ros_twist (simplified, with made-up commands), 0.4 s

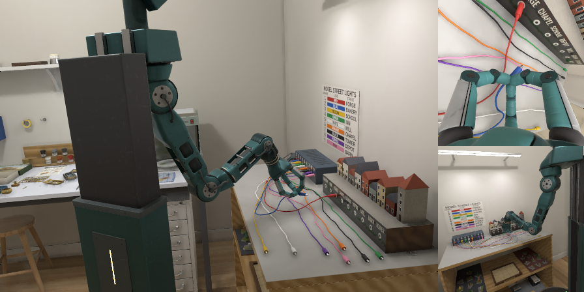R 463 -313 66, 1 -62 -78, -86 -41 31, 1, tips 0 -9 137, 5 3 135, -9 5 137. Base. Camera -766 -664 572, 85 47 -24, 47 -88 -7

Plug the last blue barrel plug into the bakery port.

twist: {linear: {x: 0.226, y: 0.004, z: -0.011}, angular: {x: -0.02, y: 0.01, z: 0.83}}
gripper: {position: 0.000}
thumb: {thumb_x: 0.000, thumb_y: 0.000, thumb_z: 0.000}
index: {index_x: 0.000, index_y: 0.000, index_z: 0.000}
middle: {middle_x: 0.000, middle_y: 0.000, middle_z: 0.000}
cmd_vel: {linear: {x: 0.000, y: 0.000}, angular: {z: 0.000}}
